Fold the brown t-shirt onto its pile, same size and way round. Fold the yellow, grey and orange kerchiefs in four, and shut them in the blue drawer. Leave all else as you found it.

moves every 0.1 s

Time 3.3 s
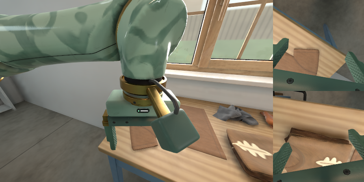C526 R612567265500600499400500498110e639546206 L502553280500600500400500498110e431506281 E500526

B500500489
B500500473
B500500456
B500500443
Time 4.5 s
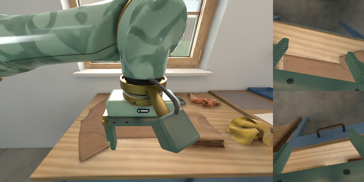C526 R612568265500600499400500498110e639546206 L502553280500600500400500498110e432506281 E500526

hold
hold
hold
hold
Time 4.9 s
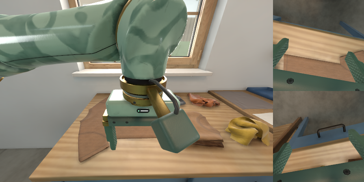C526 R612567265500600499400500498110e639546206 L502553280500600500400500498110e431506281 E500526

L497501501500498500500
L494503502500495500494
L491505504500491500500
L488506506500489500495
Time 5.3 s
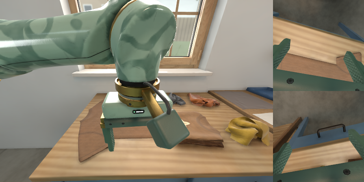C526 R612567265500600499400500498110e639546206 L500554281500600500400500491104e429507281 E500526

L485507507500487500500
L483508508500485500495
L483509509500484500500
L483510508500484500495
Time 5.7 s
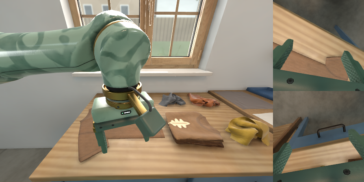C526 R612567265500600499400500498110e639546206 L493558285500600500404500470094e422510281 E500526

L482509508500484500500
L482509509500484500495
L483509509500484500500
L483509508500484501495
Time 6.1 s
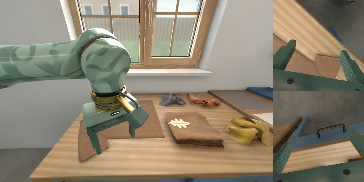C526 R612567265500600499400500498110e639546206 L485563289500600500416500446079e415514281 E500526

L483509508500484501500
L482509509501484500494
L482509509501484500500
L482509508500484500495
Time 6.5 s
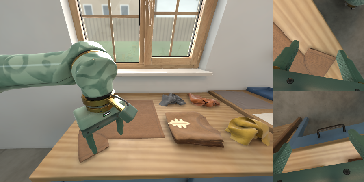C526 R612567265500600499400500498110e639546206 L478567292500600500431500428068e408517279 E500526

L483509508500484500500
L483509509500484500495
L482509509500484501500
L482510508500484501495
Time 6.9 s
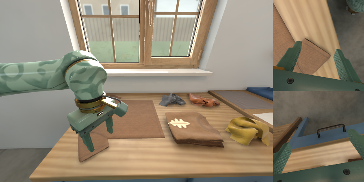C526 R612567265500600499400500498110e639546206 L470571296500600500449500414058e402521277 E500526

L483510508500484500500
L483509508500484500495
L482509508500484500500
L482509509500484500494
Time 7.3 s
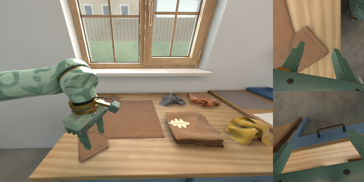C526 R612567265500600499400500498110e639546206 L463575299500600500471500404047e397524275 E500526

L483509509500484500500
L483509508501484500497
L484508508501486500500
L486507506500488500500
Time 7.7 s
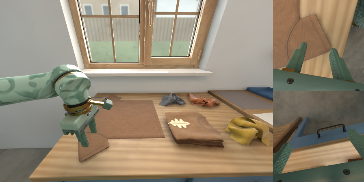C526 R612567265500600499400500498110e639546206 L456579303500600500492500400044e392528272 E500526

L490505505500491501500
L493503504500493501500
L497501502500496500500
L499500500500499500497
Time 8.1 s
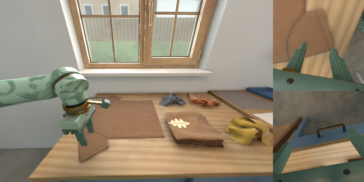C526 R612567265500600499400500498110e639546206 L454580304500600500501500400042e390529271 E500526

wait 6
L500499499
hold
hold
hold
hold
R499500500500499501500
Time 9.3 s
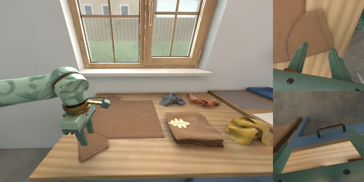C526 R612567265500600499400500498110e639546206 L454580304499600500501500400041e390529271 E500526

R498500500500496501500
R497501500501494502500
R495502500501491503500
R494502501501489504500 L500499499
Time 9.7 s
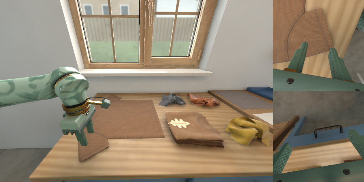C526 R611568265497600500401497490110e639547206 L454580304500600500501500400041e390529271 E500526

R492503502502486506500
R490503503503483507500
R487503503504481508500
R484503504505479509500e500507503
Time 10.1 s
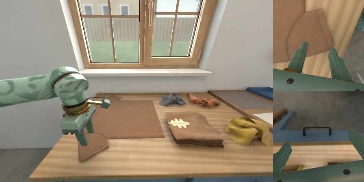C526 R606569266488599502406489467110e639549206 L454580304499600500501500400041e390529271 E500526

R482502505506477511500e501510503
R479501506508475512500e501509503
R475500507510474514500e500509501
R471497507512473516500e500511503 Le500501500
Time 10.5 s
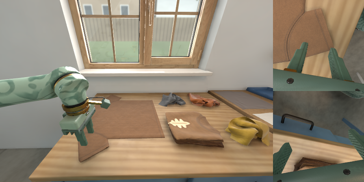C526 R599570268473596504424480439110e639552207 L454580304499600500501500400041e390529272 E500526

R468494508514472518500e499513505
R465489508517472520500e499511505
R462485508520473522500e499512503
R460480508522475524500e498514507
